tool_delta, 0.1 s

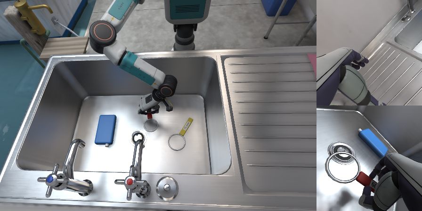R -115 833 423, 0 100 0, -99 0 -13, 4, tips 18 30 105, 18 64 105, 7 32 70, -8 29 65, -17 31 56. L 392 366 346, 0 100 0, 24 0 97, 93, tips 15 10 122, 21 -103 119, 4 -105 123, -13 -106 119, -28 -102 98. Camera 886, -7 87 49, 100 8 0

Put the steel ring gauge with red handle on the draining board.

R500495492500500497496t500505498i501494497m500500501r500500499l500500501 L500500500
